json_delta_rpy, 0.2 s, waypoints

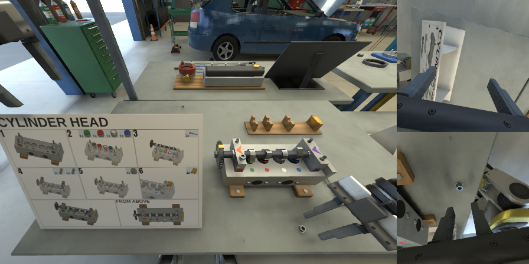R 171 -272 66, -15 55 -82, -96 -26 0, 30. L 370 330 299, 0 0 -100, 100 0 0, 95. Base. Head 0 47. Camera 120 0 430, 68 0 -73, 0 -100 0

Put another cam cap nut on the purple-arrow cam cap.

{"right": {"position": {"x": -1.0, "y": 0.0, "z": -9.0}, "rotation": {"roll": -0.2, "pitch": 0.2, "yaw": 0.0}}, "left": {"position": {"x": -0.2, "y": -0.4, "z": 0.0}, "rotation": {"roll": 0.0, "pitch": -0.3, "yaw": 0.7}}, "base": {"forward": 0.6, "left": 0.0, "turn_left": 0.0}}
